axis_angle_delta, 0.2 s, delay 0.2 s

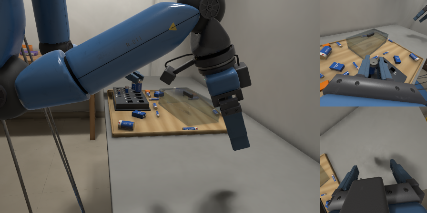R 472 -221 938, 42 -1 -91, -29 -95 -12, 94. L 382 393 886, 67 -65 -35, -71 -71 -4, 24. Base. Camera 224 -622 1121, 23 92 -32, 97 -22 7

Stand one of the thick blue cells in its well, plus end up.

right position: 0.0 0.0 0.0
left position: 0.0 1.7 -1.3; rotation: -0.71 -0.23 0.67 7.1; gripper: 0.0
base: 0.0 0.0 0.0
